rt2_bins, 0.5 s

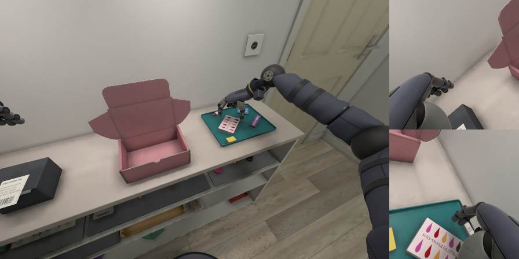R 633 -206 878, 0 0 -100, 54 84 0, 79, tips 15 1 126, 23 94 126, 6 96 125, -10 41 65, -21 39 59. L 366 369 1063, 0 0 -100, -98 -17 0, 96, tips 15 12 123, 21 -106 124, 4 -106 125, -13 -107 122, -28 -104 102. Base. Head -5 43. Camera 134 -6 1273, 73 -6 -68, -8 -100 0

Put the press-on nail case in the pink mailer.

0 128 128 128 128 128 128 28 128 128 128 128 128 128 128 128 128 128 128 128 128 129 128 128 128 128 128 128 128 0 128 128 128 128 128 128 128 128 128 128 128 128 128 128 128 128 128 128 128 128
